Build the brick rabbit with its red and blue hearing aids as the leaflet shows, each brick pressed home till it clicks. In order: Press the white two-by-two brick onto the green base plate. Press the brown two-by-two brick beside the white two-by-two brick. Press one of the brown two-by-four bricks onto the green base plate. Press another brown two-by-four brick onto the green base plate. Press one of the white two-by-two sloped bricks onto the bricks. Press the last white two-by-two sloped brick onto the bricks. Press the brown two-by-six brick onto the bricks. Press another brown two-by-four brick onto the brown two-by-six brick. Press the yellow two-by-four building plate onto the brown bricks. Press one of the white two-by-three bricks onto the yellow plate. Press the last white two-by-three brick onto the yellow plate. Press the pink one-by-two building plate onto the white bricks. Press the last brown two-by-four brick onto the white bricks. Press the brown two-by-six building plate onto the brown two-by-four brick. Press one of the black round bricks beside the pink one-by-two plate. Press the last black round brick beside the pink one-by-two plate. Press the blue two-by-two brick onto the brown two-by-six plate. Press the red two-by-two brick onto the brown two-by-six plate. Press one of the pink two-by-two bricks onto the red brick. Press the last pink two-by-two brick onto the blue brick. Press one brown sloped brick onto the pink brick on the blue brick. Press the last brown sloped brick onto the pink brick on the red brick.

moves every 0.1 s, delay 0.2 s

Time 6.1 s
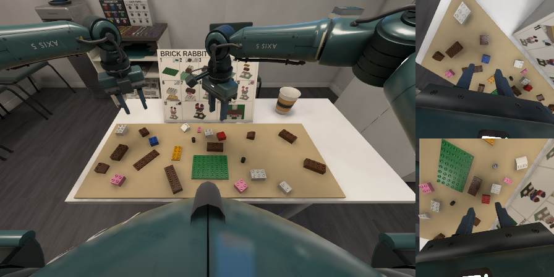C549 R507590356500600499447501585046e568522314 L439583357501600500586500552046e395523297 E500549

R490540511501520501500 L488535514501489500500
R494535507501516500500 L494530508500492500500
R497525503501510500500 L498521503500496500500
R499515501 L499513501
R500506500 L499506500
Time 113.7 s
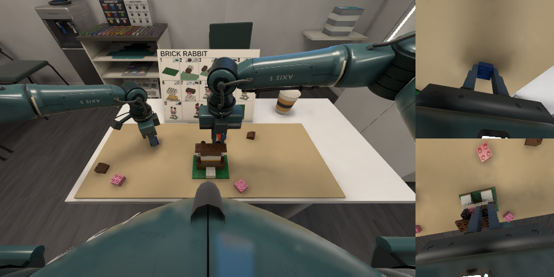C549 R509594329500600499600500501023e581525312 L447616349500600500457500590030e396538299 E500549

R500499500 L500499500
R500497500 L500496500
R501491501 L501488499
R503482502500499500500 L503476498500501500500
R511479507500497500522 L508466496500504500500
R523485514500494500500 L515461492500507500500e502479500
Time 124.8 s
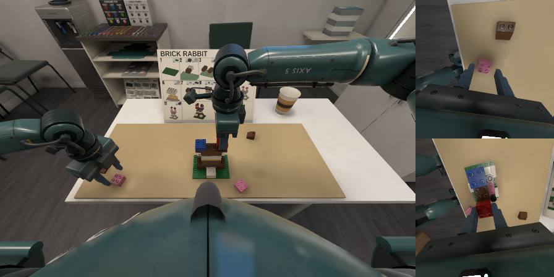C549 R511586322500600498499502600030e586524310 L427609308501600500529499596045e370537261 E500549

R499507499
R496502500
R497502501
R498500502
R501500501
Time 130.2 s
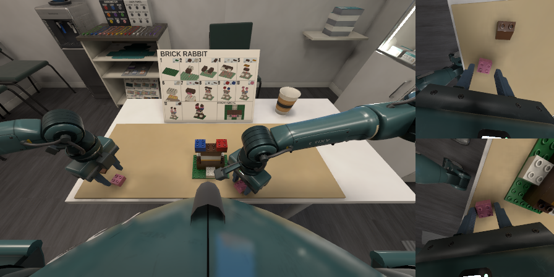C549 R528617302500600499442501581032e601543303 L427610308501600500529500596045e370536262 E500549

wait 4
R500494500
R500487500500501500500
R500476500500503500500
R500467500500507500500e502479499 Le500500499
R500460500500511500500
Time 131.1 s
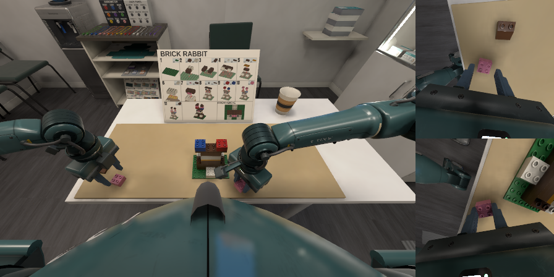C549 R528613302500600499443501582030e602540303 L427610308501600500529500596045e370536262 E500549

R499457501500514500500
R497457504500515500500
R493457508500515499500
R486460516499516499500
R479465524499517500500
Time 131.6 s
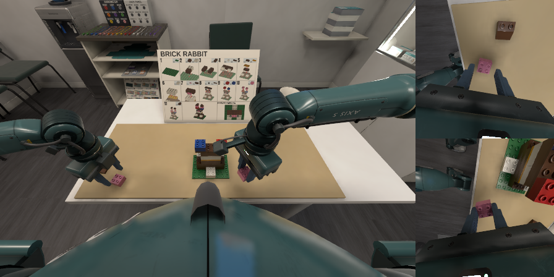C549 R527592303499600499462500593030e602528302 L427610308501600500529499596045e370536262 E500549

R474472531500517500500e474481511
R472479533501516500500
R475493529501514500500
R482507522501511501500
R491513513500506501500
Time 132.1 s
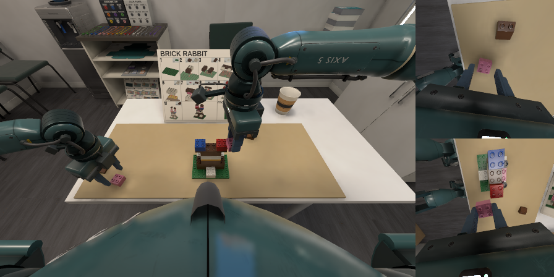C549 R515576317500600499491501600030e588520308 L427609308501600500529500596045e370536262 E500549

R497510505
R500506501
hold
hold
hold
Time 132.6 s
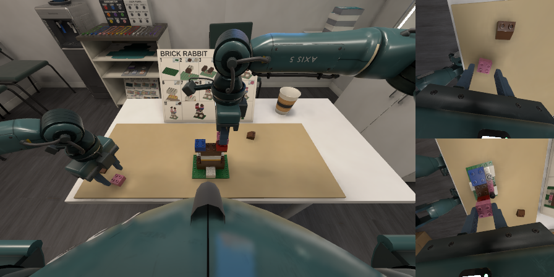C549 R511581322500600499499501600030e586522310 L427609308501600500529499596045e370536262 E500549

R501505499 L501506499
R501508499 L501512499
R499507500 L501514500
R496502500 L500513500
R497502501 L500510500
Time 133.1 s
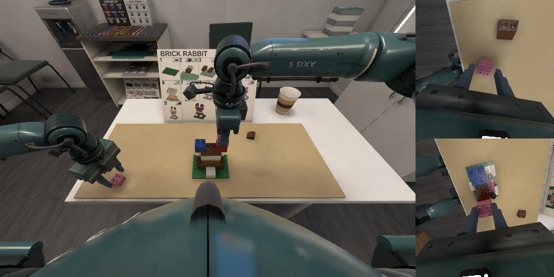C549 R512582322500600499499501600031e586523310 L427613308501600500529500596045e370537263 E500549

R499502502500500500500 L500507500500500500460
R502502501 L500503501500500500460
R503503500 L500501500500500500460
R503506499 L500500500500500500464
R501509499
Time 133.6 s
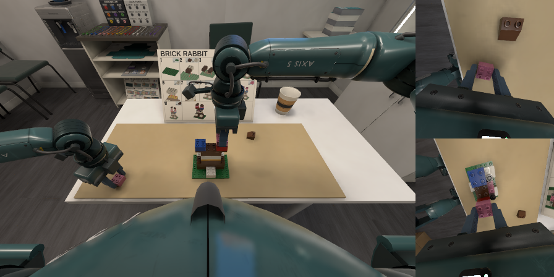C549 R511582322499600499499501600030e586523310 L427616308501600500529500596031e371538264 E500549

R501512500
R501514500
hold
hold
R502508499
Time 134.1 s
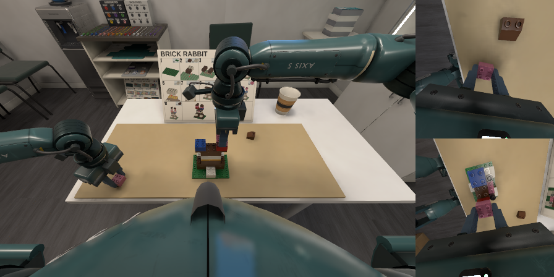C549 R511583322499600500499500600031e586524310 L427616308501600500529499596030e371538264 E500549

R502505499
hold
hold
R503502499
R503501499
R501501499
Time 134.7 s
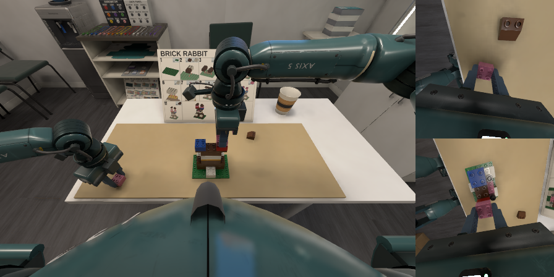C549 R511583322499600499499500600031e586523310 L427616308501600500529499596030e371538264 E500549

R499501499
R498501499
R498501500
L500500500
R498501501
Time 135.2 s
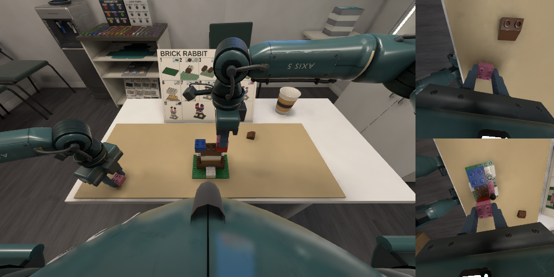C549 R511583322500600499499501600031e585523310 L427616308501600500529500596030e370538263 E500549

R499501501
R501501500
R502501500
R502501500
R501505500
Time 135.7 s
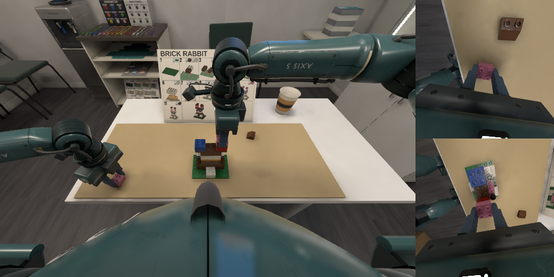C549 R511583322500600499499501600030e586524310 L427616308501600500529500596030e370538263 E500549

R500509499
R500511499
R500511499
R500512499
R500511499
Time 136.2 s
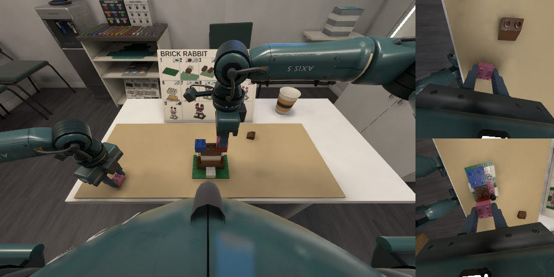C549 R511584322499600499499501600031e586524310 L427616308501600500529499596030e370538264 E500549

R501507499
R501503499
R500502499
hold
hold
R500502499499500500510
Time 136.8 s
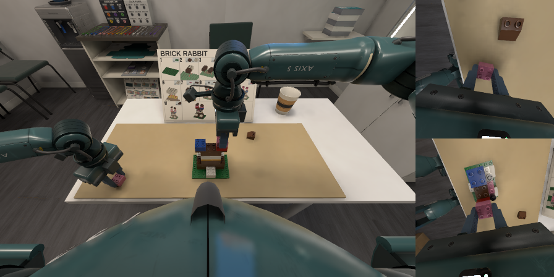C549 R511584322499600500499500600031e586524310 L427616308501600500529500596030e370538263 E500549

R500502499499500500509
hold
hold
R500497500 L500499500
R500491500 L500496500
R501481501500501500500 L502487500
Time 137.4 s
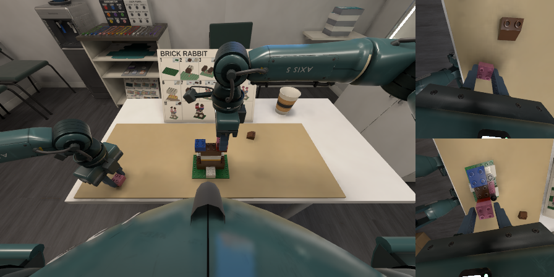C549 R511585322499600499499501600041e586524310 L427616308501600500529500596030e370538263 E500549

R502470501500502500500 L504475500500499500500
R507465506500504500506 L510465502500498500500e502489503
R515467515501505500500 L518460504500496500500e505485513
R523484523500506500500 L529461506500495500500
R528506528500506500500 L538467508499494500500
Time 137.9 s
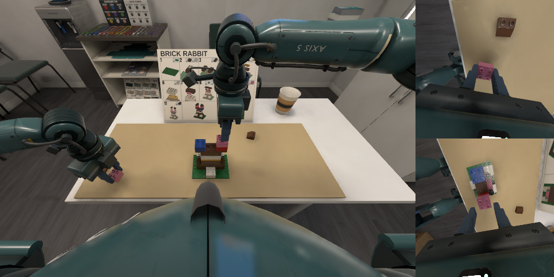C549 R514572324499600499503501600045e588518308 L430605308501600501527499596030e371534265 E500549

R530524531500506499500 L545474510499494500500
R531530531500506499500 L550480511500494500500e531481547
R530532530500507500500e514515495 L552483511500494500500
R530532530500507500500 L552484511500494500500
R529532530500507500500 L552483511500494499500
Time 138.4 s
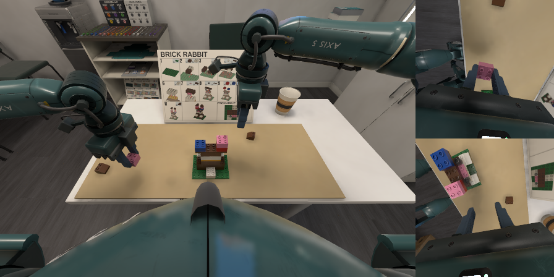C549 R528578339500600499514501599046e596524305 L452590313500600500516500599030e385525287 E500549

R529533529500507500500 L552484510500494499500
R527534527501506500500 L552484511500494499500
R523536524501506500500 L552484511501494500500
R516536517501505500500 L548486510501495500500
R510534510501504500500 L543492509500496499500
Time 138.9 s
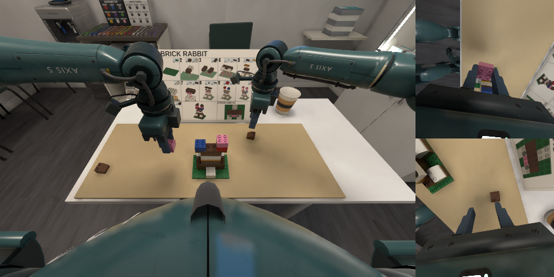C549 R543596354500600499526501596046e599533304 L480581318500600499505501600030e409518305 E500549

R505526505500503500500 L531499506500497499500e529496510
R502517503 L516506503
R500509501 L505507501
R499504500 L500505500
hold
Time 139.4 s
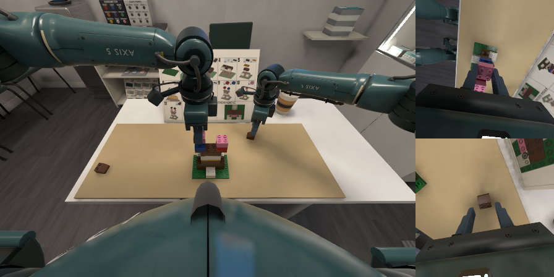C549 R547610358500600499532501595046e598539305 L496580321500600500500500600030e422517310 E500549

hold
hold
R500505500 L499505500
R499511500 L498509500
R499515500 L500508500
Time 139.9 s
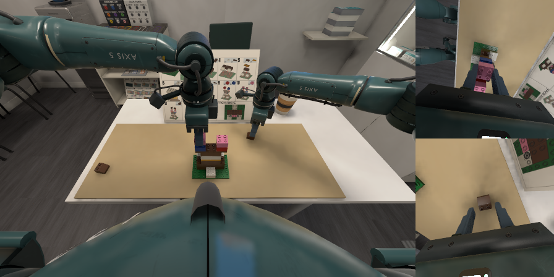C549 R547611358500600499532501595046e598540305 L496581321501600500500500600030e422518310 E500549

R500514500 L503503500
R500511500 L503502501
R500507500500499500460 L502500502
R500503500500500500460 L499501501
R501501500500500500460 L497502500
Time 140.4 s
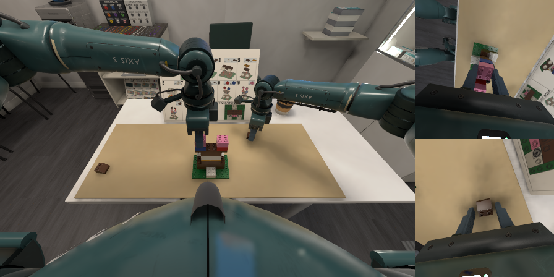C549 R547618358500600499531501595044e597543306 L496582322500600500500500600030e422518311 E500549

R500500500501500500465 L498504499
L499508499
R500500500500500500500 L500511499
L499511500
hold
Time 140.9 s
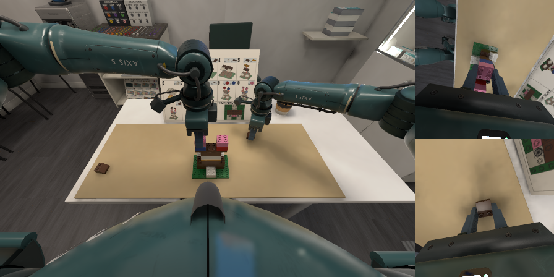C549 R547618358500600499531501595031e597543306 L496583322501600500500500600030e422519311 E500549

hold
L499507499
L499504499
R500500501 L499503499
hold
hold
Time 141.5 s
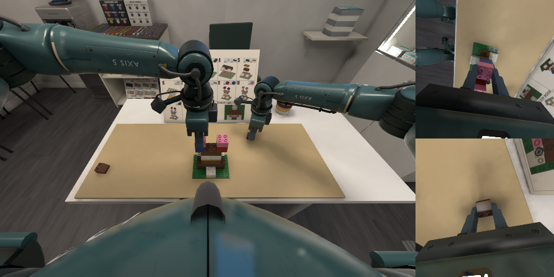C549 R547618357500600499531501595031e597543305 L496583322501600500500500600030e422519311 E500549

hold
L499503499499499500510
L499503499499499500509
hold
hold
R500497500 L500498501
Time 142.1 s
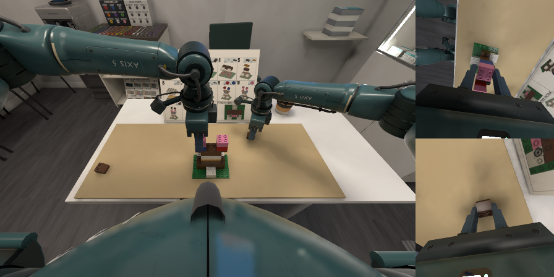C549 R547618358500600499531501595031e597543305 L496584321501600500499500600039e421519311 E500549

R500491500 L500496501
R499480499500499500500 L497490500
R498468498500498500500 L491480499
R495459496500497500500 L478481499500501500506
R490455492500495500500 L463494499500502500500
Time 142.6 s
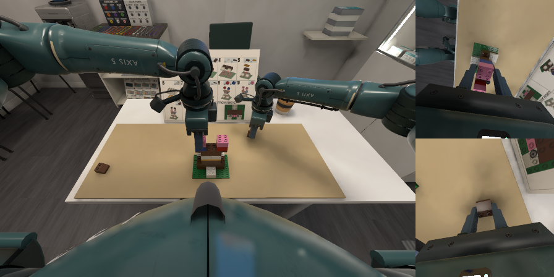C549 R547612357500600499530501595031e598539305 L495581321501600499499501600039e420518309 E500549

R482457487499494500500e498477500 L451509498500502501500
R474461482499494500500 L448517498500502501500
R467467478500494500500 L449520498500502500500e456511474
R462474474500494500500 L449520499500502500500
R460478472499494499500 L449519499500502500500
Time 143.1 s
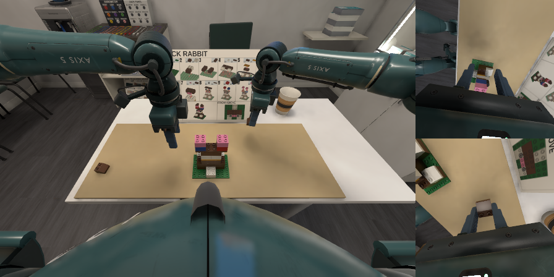C549 R538590351500600499521501598031e597528305 L474582321501600500502500600045e398521299 E500549

R458480471499494500500 L448520498500502500500
R458481471500494500500 L448520498500502501500
R458481470500494500500 L449520498500502501500
R458481470500494500500 L449520498500502501500
R458481471500493501500 L449520498500502500500
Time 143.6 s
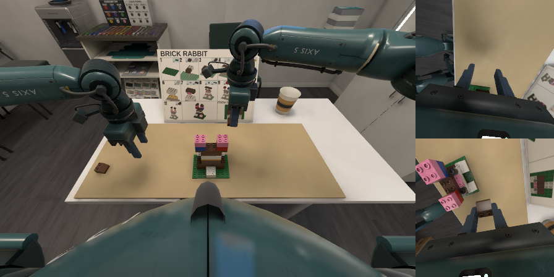C549 R516578336500600499511501599031e585522310 L446592320501600500506499600045e379529281 E500549

R462488474500494501500e471488505 L449519498500502500500e481508463
R469501478499495500500 L449519498500502500500
R480510486499497500500 L451519499500502501500
R490512494 L456519498500502501500
R498509499 L468516499
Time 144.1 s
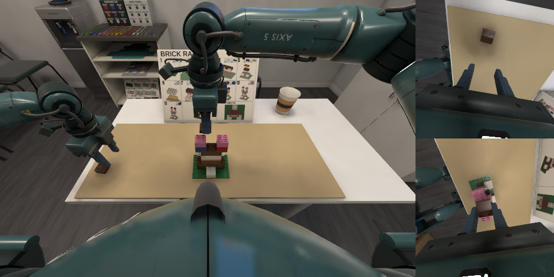C549 R497573323500600499500501600031e571518313 L419603319501600500510499600045e370535262 E500549

L483513500500501500500
L494509501
R500500500
hold
hold
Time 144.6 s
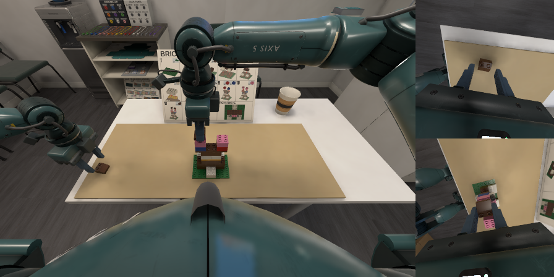C549 R496576322500600499500501600031e571520313 L408610319501600500512500599045e369537257 E500549

hold
R499505500 L501506500
R499509500 L501512500500499500500
R501508500 L501515500
R503502501 L500514500
R504502501 L500510500
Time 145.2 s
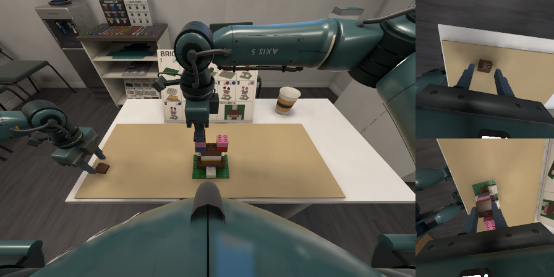C549 R496578322500600499500501600031e571520313 L408613319501600500511500599045e369537258 E500549

R502501502 L500506500500500500460
R499501501 L500503500500500500460
R497502500 L500501500500500500460
R498504500 L500500500500500500465
R500507500
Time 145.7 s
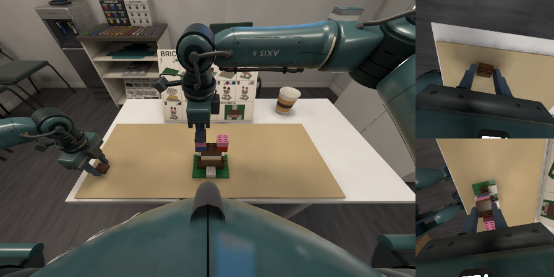C549 R496578322500600499500501600031e570521313 L408617319501600500511500599031e369538259 E500549

R501509500
R501510500
R501508500
hold
R501505500
R501502500
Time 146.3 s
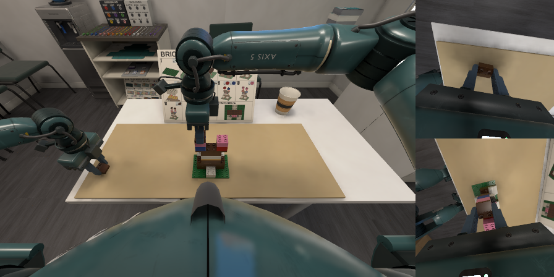C549 R496580323499600499500501600030e571521314 L408617319501600500511500599030e369538259 E500549

R501501500
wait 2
R500501500
R500500499
R501501499
R502501499
R503501500
R504502500
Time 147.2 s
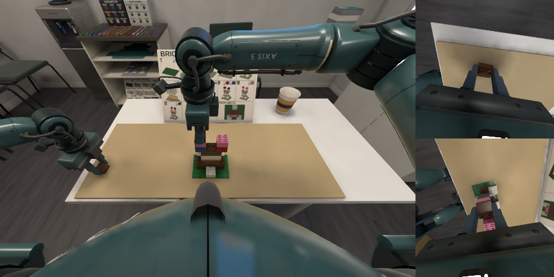C549 R496580322499600499500501600030e571521313 L408617319501600500511500599030e369538259 E500549

R503502501
R502502502
R501502502
R500502501
R499502501
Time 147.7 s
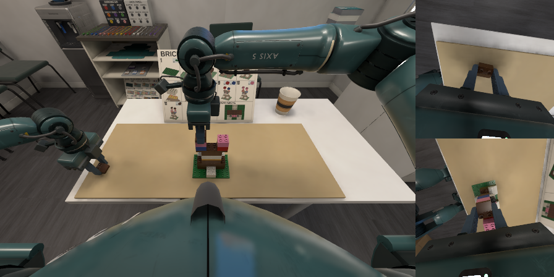C549 R496579323499600498500502600030e571522314 L408617319501600500511500599030e369538259 E500549

R499503500
R500506500
R500510500
R501513500
R501515500
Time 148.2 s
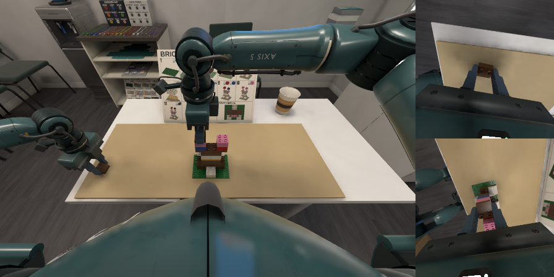C549 R496580323500600499500501600031e570522314 L408617319501600500511500599030e369538259 E500549

R501515500
hold
R501511500
R501507500
hold
R501506500
hold
